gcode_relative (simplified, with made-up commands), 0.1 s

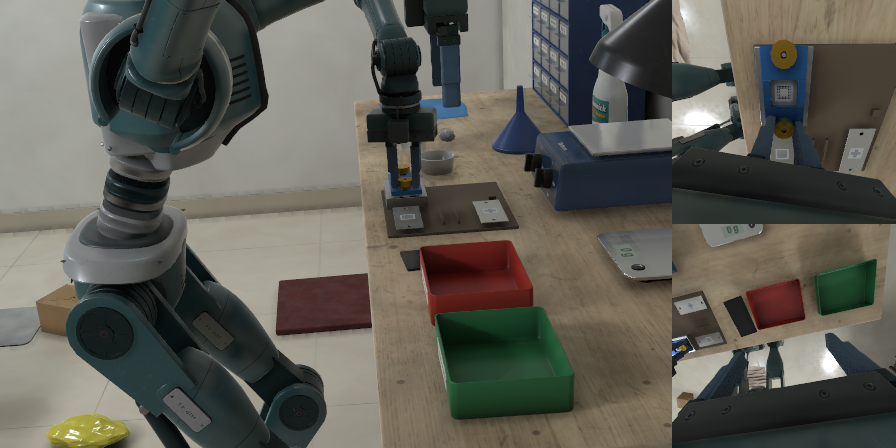R 411 -284 294, 0 0 -100, 0 -100 0, 110. L 376 104 53, 0 -1 -100, 97 -24 0, 25. Base. Camera 292 -1444 549, -2 94 -34, 100 0 -8

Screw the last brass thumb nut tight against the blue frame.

T2 G91 G1 X0.0 Y0.0 Z0.0 A-0.1 B-0.2 C-12.7 S20.1
